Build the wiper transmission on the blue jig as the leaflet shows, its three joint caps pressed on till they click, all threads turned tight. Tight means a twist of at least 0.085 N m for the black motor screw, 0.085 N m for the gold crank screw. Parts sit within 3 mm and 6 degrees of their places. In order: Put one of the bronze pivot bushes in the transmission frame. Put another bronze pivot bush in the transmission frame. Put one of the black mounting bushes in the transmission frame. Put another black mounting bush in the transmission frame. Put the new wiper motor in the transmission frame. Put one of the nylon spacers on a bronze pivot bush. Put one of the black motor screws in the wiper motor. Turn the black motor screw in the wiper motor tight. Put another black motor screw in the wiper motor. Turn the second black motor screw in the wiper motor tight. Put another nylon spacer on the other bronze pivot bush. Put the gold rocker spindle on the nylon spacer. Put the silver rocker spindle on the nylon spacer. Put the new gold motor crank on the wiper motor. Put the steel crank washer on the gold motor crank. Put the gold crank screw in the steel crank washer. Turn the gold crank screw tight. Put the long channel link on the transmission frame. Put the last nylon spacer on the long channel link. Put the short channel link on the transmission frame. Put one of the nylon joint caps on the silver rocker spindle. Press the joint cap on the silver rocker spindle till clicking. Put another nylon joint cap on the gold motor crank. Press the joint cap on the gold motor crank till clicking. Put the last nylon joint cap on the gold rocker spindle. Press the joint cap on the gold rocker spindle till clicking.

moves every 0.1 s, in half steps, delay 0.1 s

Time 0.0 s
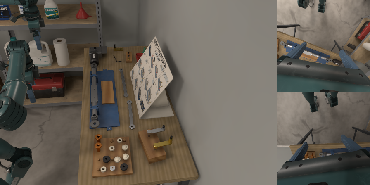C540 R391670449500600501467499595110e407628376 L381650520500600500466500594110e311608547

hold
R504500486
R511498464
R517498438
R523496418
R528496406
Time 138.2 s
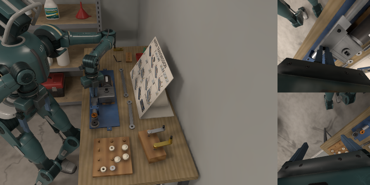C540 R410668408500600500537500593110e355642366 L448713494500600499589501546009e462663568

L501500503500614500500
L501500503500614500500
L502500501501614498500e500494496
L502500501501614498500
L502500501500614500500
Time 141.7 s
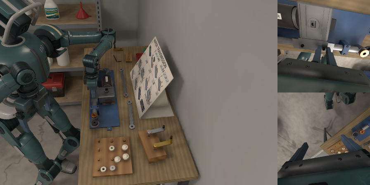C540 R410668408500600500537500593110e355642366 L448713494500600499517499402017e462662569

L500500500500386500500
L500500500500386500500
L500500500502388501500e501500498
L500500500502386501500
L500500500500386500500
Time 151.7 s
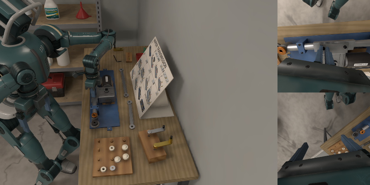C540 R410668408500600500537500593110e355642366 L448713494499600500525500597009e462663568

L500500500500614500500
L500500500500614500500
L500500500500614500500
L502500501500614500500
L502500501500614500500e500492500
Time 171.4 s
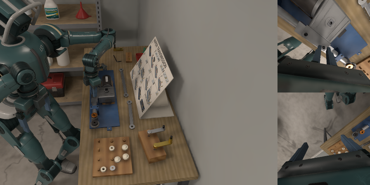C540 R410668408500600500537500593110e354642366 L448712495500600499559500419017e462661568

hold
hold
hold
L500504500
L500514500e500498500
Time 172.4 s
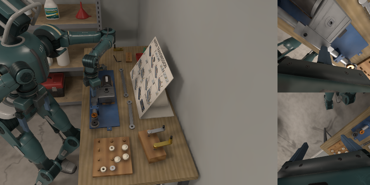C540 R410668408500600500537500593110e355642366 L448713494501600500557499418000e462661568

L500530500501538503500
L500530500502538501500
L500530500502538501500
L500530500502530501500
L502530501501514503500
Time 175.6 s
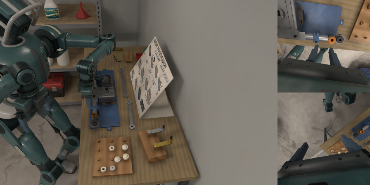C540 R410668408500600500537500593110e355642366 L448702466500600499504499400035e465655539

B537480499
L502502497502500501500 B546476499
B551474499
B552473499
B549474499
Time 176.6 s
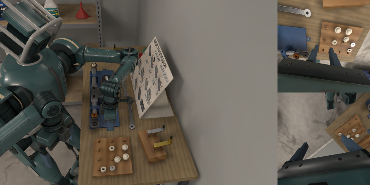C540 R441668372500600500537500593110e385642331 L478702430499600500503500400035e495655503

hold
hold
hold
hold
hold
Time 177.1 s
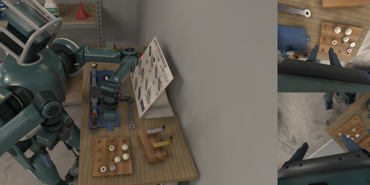C540 R440668373500600500537500593110e384642331 L477702431499600500503500400035e495655504

L500512486500502500500
L499526471500504500500
L499538457500508500500
L501542449500508500500
L501546449500508500500
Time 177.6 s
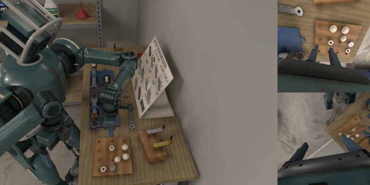C540 R440668373500600500537500593110e384642331 L477707425499600500500500400035e494658498

L500544458498508499500
L499538476
L501530491
L501518498
hold
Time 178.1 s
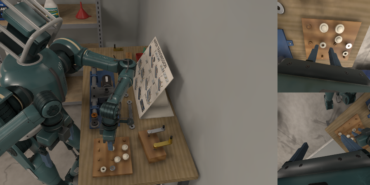C540 R440668373500600500537500593110e384642331 L477719416499600500495500400035e492663490

hold
L500500500500502500500
hold
L500500500500500500500
L500502500
L501514503
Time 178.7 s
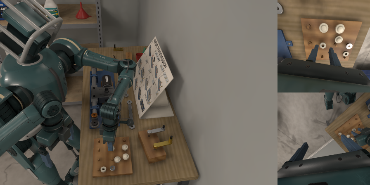C540 R440668373500600500537500593110e384642331 L477719416499600499494499400035e492664490

L502526504
L502528504
L501524503
L500514500
L500504500
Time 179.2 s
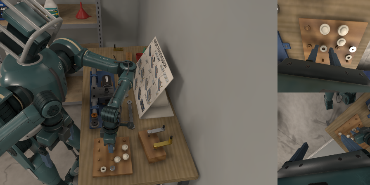C540 R440668373500600500537500593110e384642331 L478725417499600499494499400035e492667491

hold
L500500500500500500465
hold
hold
hold
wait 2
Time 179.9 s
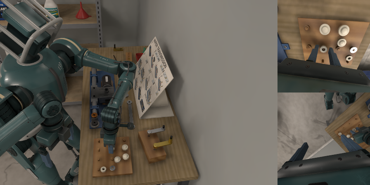C540 R440668373500600500537500593110e384642331 L478725417499600499494499400029e492667491

hold
hold
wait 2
L500480500
L498460503
L489450517500506500500e506468513
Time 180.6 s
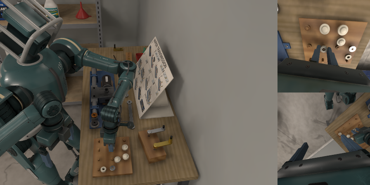C540 R440668373500600500537500593110e384642331 L478722417500600499494499400022e492666491

L478452536502512501500
L465462560502514501500
L452472581500516500500
L447476592500518500500
L446480594502518501500
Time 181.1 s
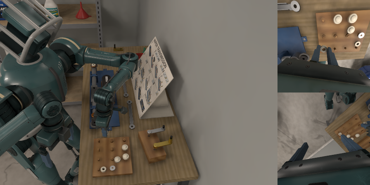C540 R440668373500600500537500593110e384642331 L469711431500600499482499402022e495660501

L446482591502516501500
L447482589502516501500
Re499500502 L453486579502516501500e500486549
L463494564502514501500
L475510541502510501500
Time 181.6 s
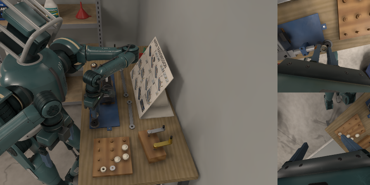C540 R440668373500600500537500593110e384642331 L455707454500600499467499405022e496658517

L488520519
L497518505
L499506502
hold
hold
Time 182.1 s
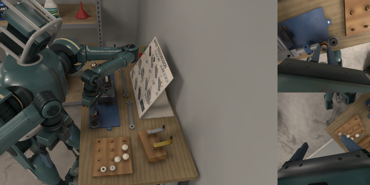C540 R440668373500600500537500593110e384642331 L453710458499600500465499406022e495660520

L501506498
L501512498
L500514500
L500510500
L500506500
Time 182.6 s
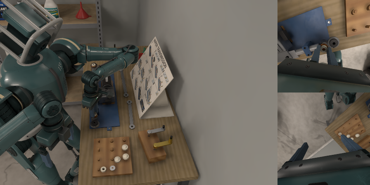C540 R440668373500600500537500593110e384642331 L453712458499600500465499406022e495661520

L500502500500500500510
hold
hold
hold
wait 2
L500482500500498500500
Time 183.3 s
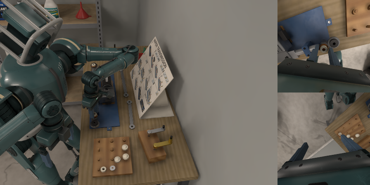C540 R440668373500600500537500593110e384642331 L453712458499600500465499406032e495661521

L500466500500494500500
L501462498500478500500
L505466496500460500500
L514464492500444500500
L522462488500436500500
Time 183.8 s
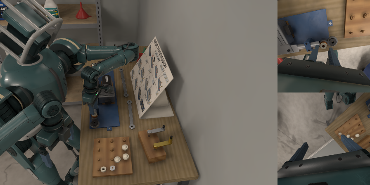C540 R440668373500600500537500593110e384642331 L453705458499600500480499402032e495657520

L528464485500432500500
L534468479500432500500
L541474476500432500500
L547476473500432500500e498478496
L551480471500432500500e496476491
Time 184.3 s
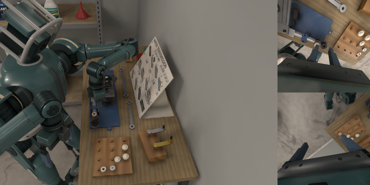C540 R440668373500600500537500593110e384642331 L462696453499600499542500409032e495651520

L556482467500432500500
L559486466500432500500
L563486464501432498500
L564488462501432498500
L564490462500432500500
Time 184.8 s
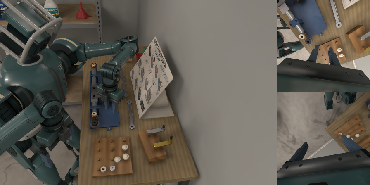C540 R440668373500600500537500593110e384642331 L477691444499600500588501453032e495646517

L566492461498432499500
L568494460499432497500e497488470
L566496461501434498500e496488465
L565498460500434500500e495492462
L565500460498432499500
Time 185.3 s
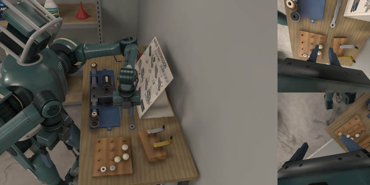C540 R440668373500600500537500593110e384642331 L496689434499600500599501516032e494644508

L564500462498432499500
L561504463500432500500
L560506464501432498500
L556508467499432497500
L552510469498432499500
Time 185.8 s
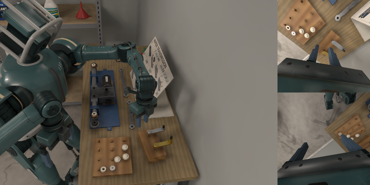C540 R440668373500600500537500593110e384642331 L513690424499600501569500572032e492644495

L547514473498432499500e487502449
L542518474501432498500e481502451
L535520477501432498500
L528524482500434500500
L522526488498438499500
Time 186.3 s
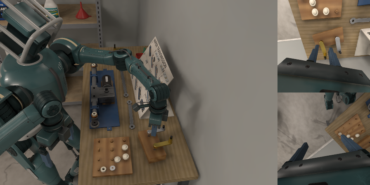C540 R440668373500600500537500593110e384641331 L525694417499600501512499599032e488646481

L514528492499446497500
L507526497501462498500
L501522498500478500500
L502512501500490500500
L502504501
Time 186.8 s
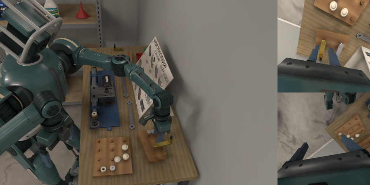C540 R440668373500600500537500593110e384641331 L528701415500600501469499595032e486650477

hold
hold
L501518498498498499500
L503538499
L503548499
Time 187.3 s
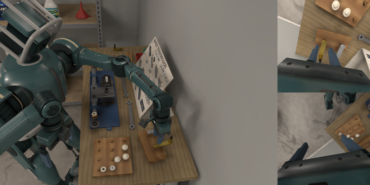C540 R440668373500600500537500593110e384641331 L528704415500600500467500594032e487651477

L501548498
L500544500
L500536500
L500520500
L500506500
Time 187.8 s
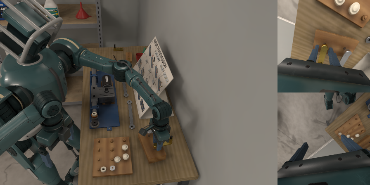C540 R440668373500600500537500593110e384641331 L529716415500600500467500594032e487657478

hold
L500500500500500500467
hold
hold
hold
hold
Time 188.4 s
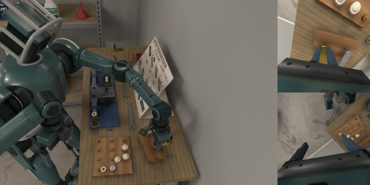C540 R440668373500600500537500593110e384641331 L529716415500600500467500594021e487658478

hold
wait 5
L501498498
hold
hold
L498478499e501482503
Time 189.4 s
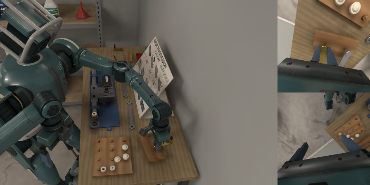C540 R440668373500600500537500593110e384641331 L529716415500600500467500595021e487658477

L498458499e500468500
L498446499e498470499
L497448501
L486446508500502500500
L471446520500504500500
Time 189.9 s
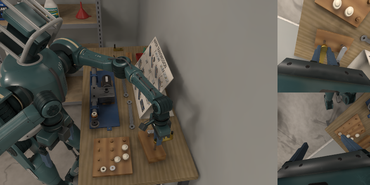C540 R440668373500600500537500593110e384641331 L528706415500600500467500595021e487652478

L449456532500506500500
L430470544502506501500
L416478551502504501500e520476585
L409482556500504500500e515476582
L405486559500506500500e510484575
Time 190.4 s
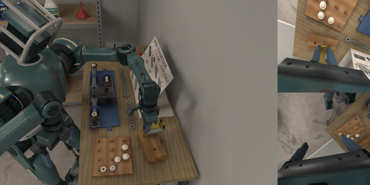C540 R440668373500600500537500593110e384642331 L516696422501600500471500596021e492645496

L405488559502506501500e505486564
L405488559502504501500
L403488557502504501500
L405490559502506501500
L405490559502506501500
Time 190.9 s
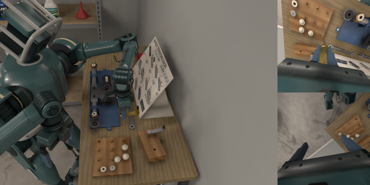C540 R440668373500600500537500593110e384641331 L488691439502600500476501597021e494641514

L404490556500506500500e493482534
L404492556500504500500e491480525
L411498553501504498500e494484517
L422506546503506499500e496488507
L446516530502506501500
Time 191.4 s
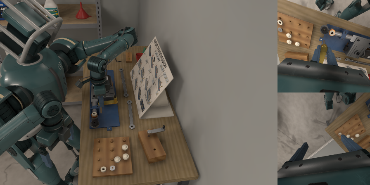C540 R440668373500600500537500593110e384641331 L462689454503600499481501598021e492637523

L472526515
L490524505
L497510501
hold
hold
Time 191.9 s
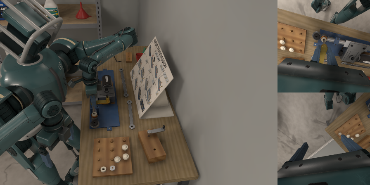C540 R440668373500600500537500593110e384641331 L454694458502600500484500599021e492638523

L503506499
L504512498499500497500
L503516499
L500514500
L500508500
